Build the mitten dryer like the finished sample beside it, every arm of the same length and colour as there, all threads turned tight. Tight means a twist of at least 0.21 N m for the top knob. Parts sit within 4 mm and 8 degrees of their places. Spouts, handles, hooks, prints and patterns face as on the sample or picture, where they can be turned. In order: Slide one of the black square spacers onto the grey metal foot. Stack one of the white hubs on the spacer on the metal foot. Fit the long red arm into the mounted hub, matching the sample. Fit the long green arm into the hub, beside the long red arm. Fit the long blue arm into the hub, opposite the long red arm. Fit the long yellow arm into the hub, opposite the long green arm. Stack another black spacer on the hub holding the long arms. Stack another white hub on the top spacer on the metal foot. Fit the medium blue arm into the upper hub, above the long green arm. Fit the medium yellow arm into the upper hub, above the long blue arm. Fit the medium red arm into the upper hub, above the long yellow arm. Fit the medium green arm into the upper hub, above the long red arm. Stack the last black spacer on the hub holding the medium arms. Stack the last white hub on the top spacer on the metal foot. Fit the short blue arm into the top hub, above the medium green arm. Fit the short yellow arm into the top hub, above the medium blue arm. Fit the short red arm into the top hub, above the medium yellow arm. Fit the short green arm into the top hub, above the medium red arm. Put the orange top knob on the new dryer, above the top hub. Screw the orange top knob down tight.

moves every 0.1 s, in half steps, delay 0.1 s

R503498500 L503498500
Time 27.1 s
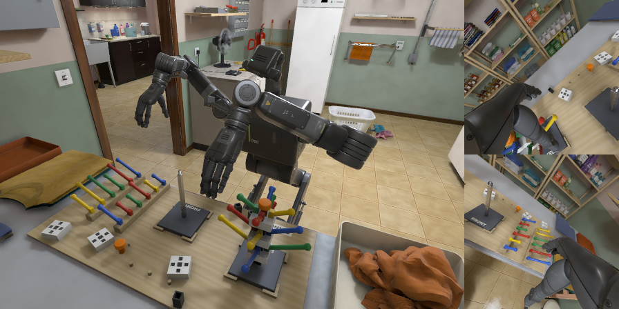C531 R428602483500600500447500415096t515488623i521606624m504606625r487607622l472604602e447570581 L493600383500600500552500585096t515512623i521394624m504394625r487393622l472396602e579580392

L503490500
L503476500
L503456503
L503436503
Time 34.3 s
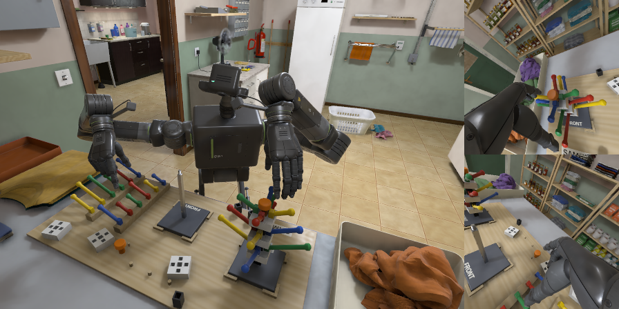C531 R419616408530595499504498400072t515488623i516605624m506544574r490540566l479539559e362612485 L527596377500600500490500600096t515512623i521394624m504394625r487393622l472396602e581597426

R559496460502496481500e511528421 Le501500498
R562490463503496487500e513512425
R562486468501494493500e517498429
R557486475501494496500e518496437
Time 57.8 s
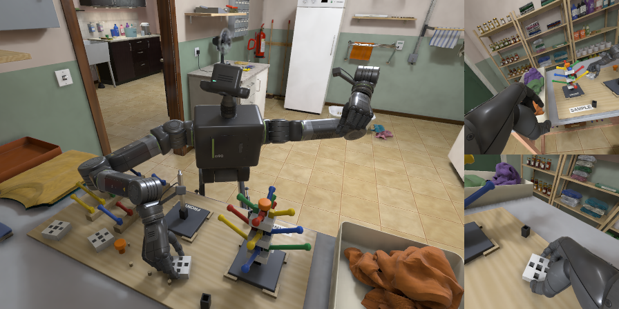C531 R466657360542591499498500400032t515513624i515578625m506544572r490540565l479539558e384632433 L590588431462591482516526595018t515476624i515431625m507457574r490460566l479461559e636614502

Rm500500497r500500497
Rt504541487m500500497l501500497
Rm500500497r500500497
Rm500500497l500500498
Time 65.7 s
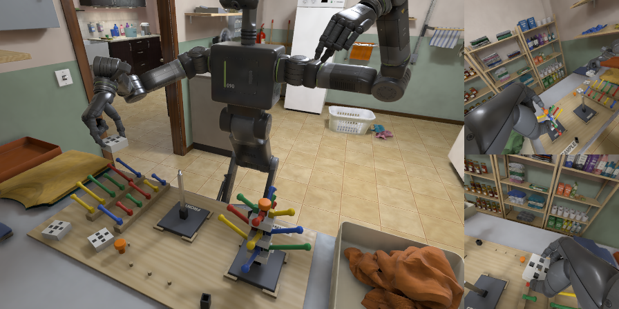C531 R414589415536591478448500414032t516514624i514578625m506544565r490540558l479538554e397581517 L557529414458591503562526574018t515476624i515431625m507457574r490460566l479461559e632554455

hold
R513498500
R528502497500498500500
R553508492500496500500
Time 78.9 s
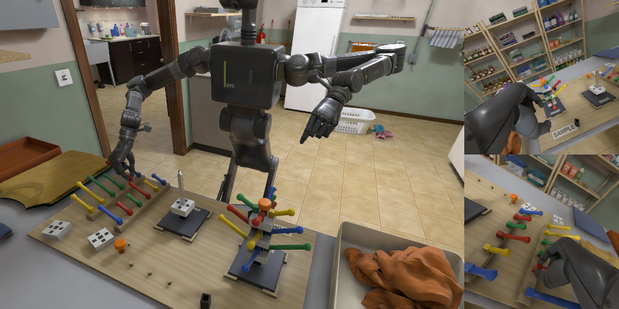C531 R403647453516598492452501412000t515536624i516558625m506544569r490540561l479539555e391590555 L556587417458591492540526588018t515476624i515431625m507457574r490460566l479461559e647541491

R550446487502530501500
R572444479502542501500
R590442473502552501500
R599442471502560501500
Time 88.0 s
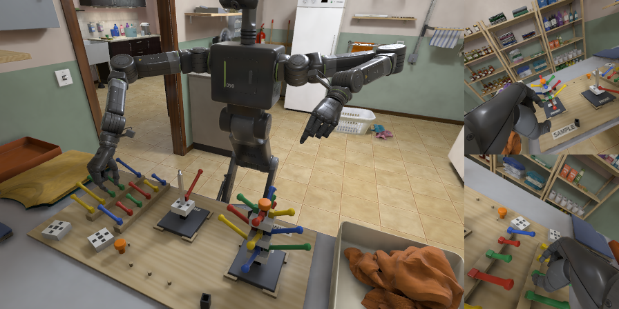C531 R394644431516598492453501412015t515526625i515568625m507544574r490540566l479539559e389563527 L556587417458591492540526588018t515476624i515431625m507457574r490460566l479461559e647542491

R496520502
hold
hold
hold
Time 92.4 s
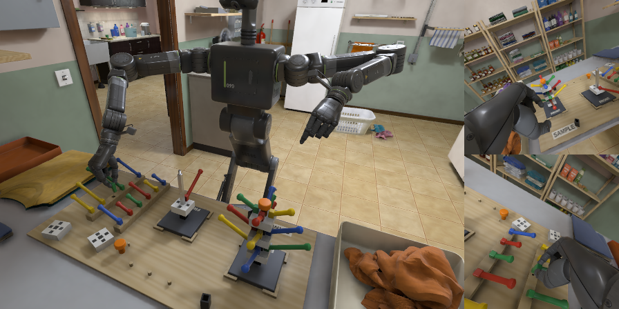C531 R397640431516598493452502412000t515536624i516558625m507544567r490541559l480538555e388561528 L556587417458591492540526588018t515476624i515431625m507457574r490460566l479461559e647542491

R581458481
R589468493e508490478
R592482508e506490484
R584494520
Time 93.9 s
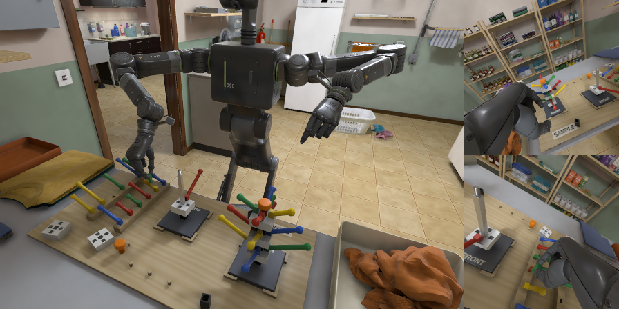C531 R429632434516598493452502412000t515536624i516558625m507544567r490541559l480538555e391560521 L556587417458591492540526588018t515476624i515431625m507457574r490460566l479461559e647542491

hold
hold
B504502500
B514508500
B528516499
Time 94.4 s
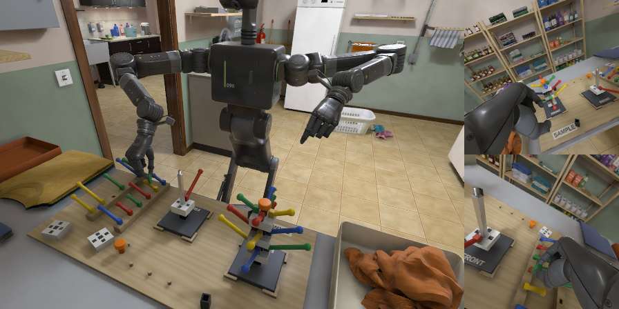C531 R429632433516598493452502412000t515536624i516558625m507544567r490541559l480538555e391560521 L556587417458591492540526588018t515476624i515431625m507457574r490460566l479461559e647542490

B539522499
B545526498
B544525499
B537521499
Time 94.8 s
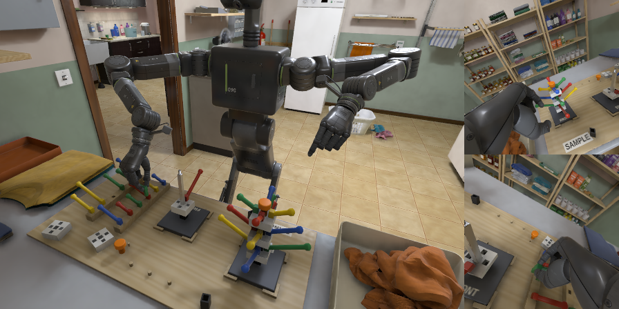C531 R430633413516598493452502412000t515536624i516558625m507544567r490541559l480538555e392560504 L557588396458591493540526588018t515476624i515431625m507457574r490460566l479461559e648542472

B524513500
hold
hold
hold
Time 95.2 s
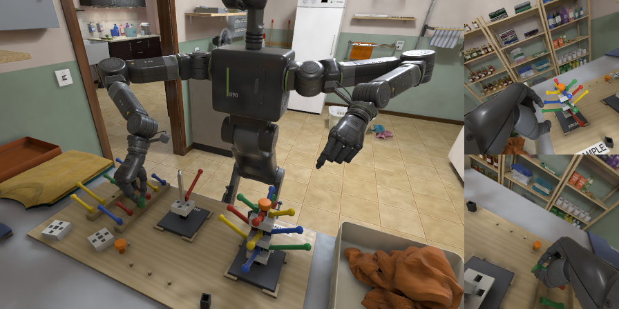C531 R431633403516598494452502412000t515536624i516558625m507544567r490541559l480538555e393560493 L558588386458591493541526588018t515476624i515431625m507457574r490460566l479461559e649541461

hold
hold
hold
hold
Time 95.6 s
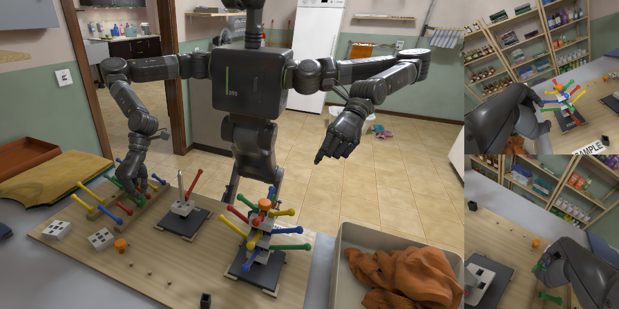C531 R431632405516598493452502412000t515536624i516558625m507544567r490541559l480538555e393560493 L558587388458591492540526588018t515476624i515431625m507457574r490460566l479461559e649542461

hold
hold
hold
R503498500500492500500
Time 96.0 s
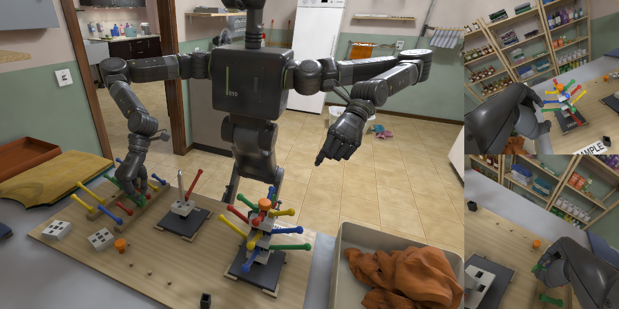C531 R431633405516598493452502412000t515536624i516558625m507544567r490541559l480538555e393560493 L558587387458591492540526588018t515476624i515431625m507457574r490460566l479461559e649542461

R510496498500482500500
R518494494500466500500
R528494492499450502500
R536492491499436502500
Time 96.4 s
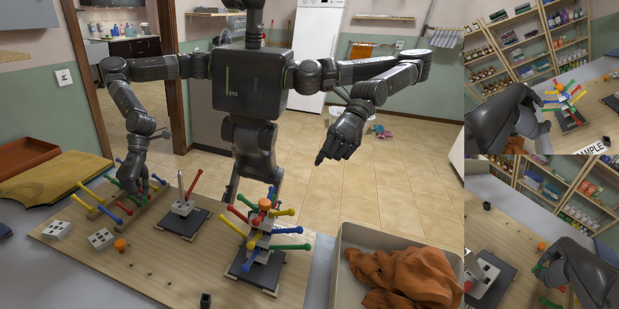C531 R434632404517598496468502405000t515536624i516558625m507544567r490541559l480538555e393559493 L558587387458591492540526588018t515476624i515431625m507457574r490460566l479461559e649542461

R542490490499428502500e509466476
R540490489499426502500e513468469
R539490488499430502500e513490472
R537492489499430502500e514516470
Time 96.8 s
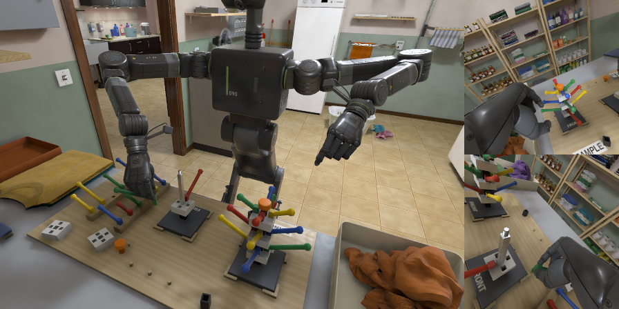C531 R442631402515599504517501401000t515536624i516558625m507544567r490541559l480538555e395554489 L558587387458591492540526588018t515476624i515431625m507457574r490460566l479461559e649542461

R539490491499430502500
R543490492497426500500
R545490493497424500500
R543490492498422499500
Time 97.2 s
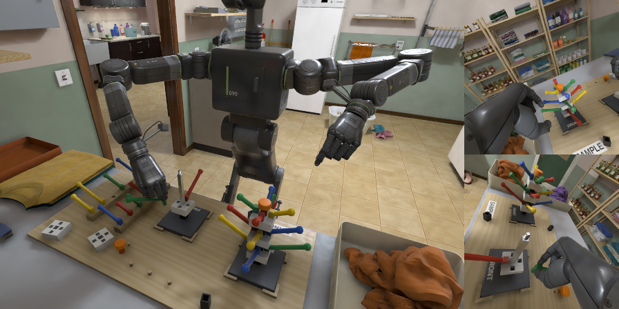C531 R450629400511599510562501421000t515536624i516558625m507544567r490541559l480538555e398559482 L558587387458591492540526588018t515476624i515431625m507457574r490460566l479461559e649541461

R542492490498420499500e548528436
R538494492498420499500e556520432
R534494494497420500500e563514430
R528496497497422500500e568510434
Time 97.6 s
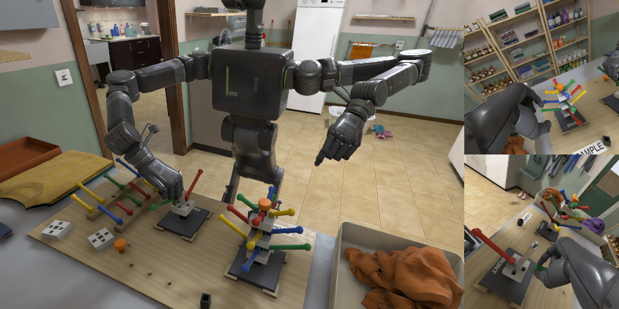C531 R459627398505599514594500466000t515536624i516558625m507544567r490541559l480538555e407566470 L558587387458591492540526588018t515476624i515431625m507457574r490460566l479461559e649542461

R526500500499422502500e576508433
R526498503500424500500e581502437
R526498506500422500500
R524498512499422502500
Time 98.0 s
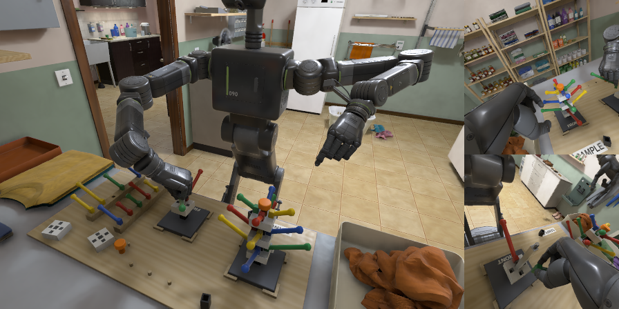C531 R464627398498599514598499521000t515536624i516558625m507544567r490541559l480538555e422567457 L558588387458591492540526588018t515476624i515431625m507457574r490460566l479461559e649542461

R523498516499422502500
R519500521500422500500
R515500523500426500500e554490475
R508504522500436500500
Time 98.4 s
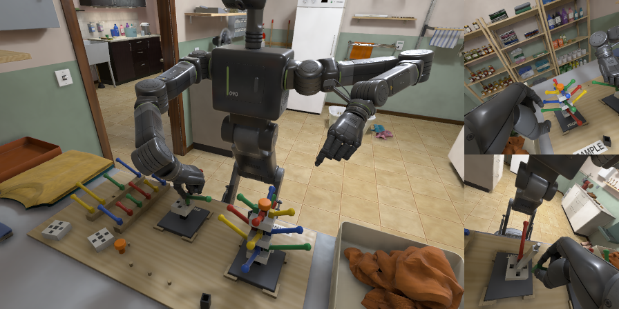C531 R469628401491599510572499569000t515536624i516558625m507544567r490541559l480538555e437567449 L558588387458591492540526588018t515476624i515431625m507457574r490460566l479461559e649542461

R501510521499452502500
R493516521500468500500
R487520515500484500500
R487518510502494501500
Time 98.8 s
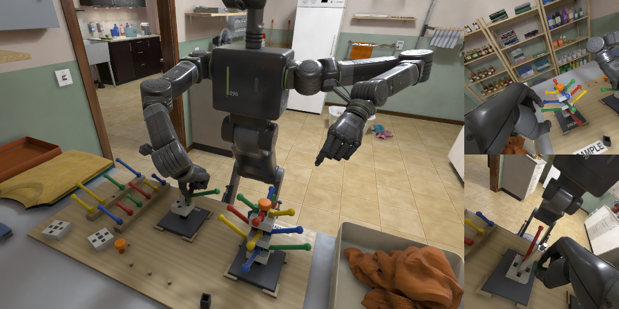C531 R469630404488599506547500588000t515536624i516558625m507544567r490541559l480538555e441567447 L558587387458591492540526588018t515476624i515431625m507457574r490460566l479461559e649542461

R489514507
R493506505500500500500
hold
R499498502
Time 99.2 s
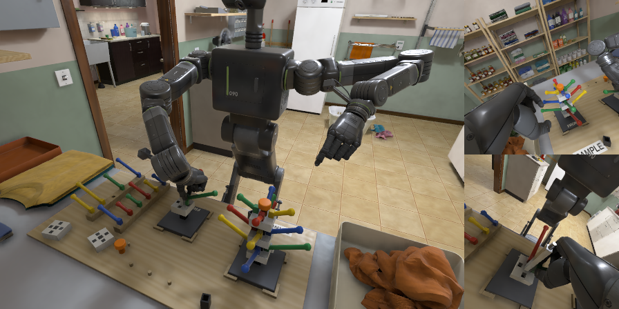C531 R467633405488599507546500589000t515536624i516558625m507544567r490541559l480538555e441568448 L558587387458591492540526588018t515476624i515431625m507457574r490460566l479461559e649542461

hold
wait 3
R499500504497504500500
R501502508489508501500
R500502510489510501500
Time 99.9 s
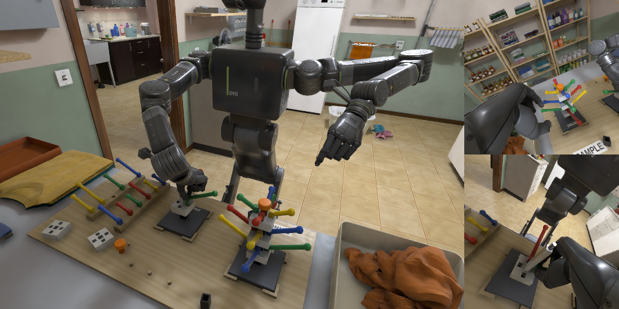C531 R467633405487599506548501588000t515536624i516558625m507544567r490541559l480538555e440568448 L558588387458591492540526588018t515476624i515431625m507457574r490460566l479461559e649542461

R499504507
R500506503
R500508500
R500510500
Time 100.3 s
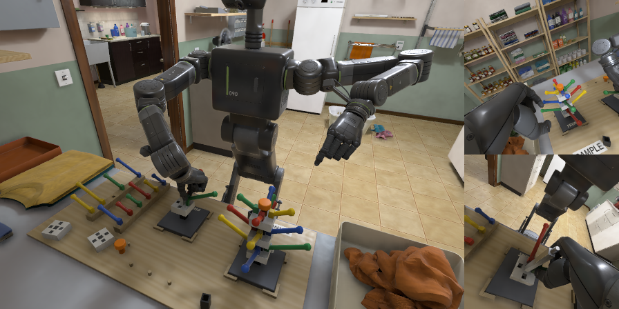C531 R467634406487599502551505586000t515536624i516558625m507544567r490541559l480538555e435568450 L558587387458591492540526588018t515476624i515431625m507457574r490460566l479461559e649542461

R499512502
R497514503
R496514502
R497516500501500498500
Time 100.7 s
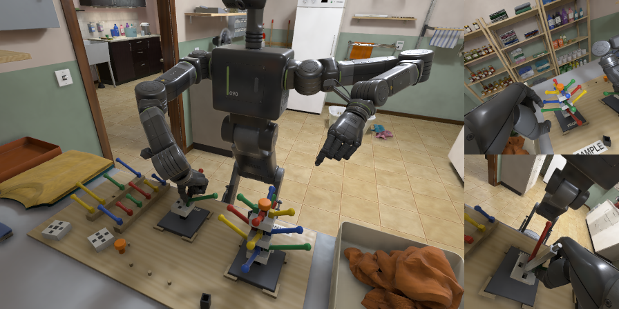C531 R467636406487599502551505586000t515537624i516558625m507544567r490541559l480538555e436569450 L558587387458591492540526588018t515476624i515431625m507457574r490460566l479461559e649542461

R497516500503500497500
R497518500504500498500
R497518500504500498500
R497520500
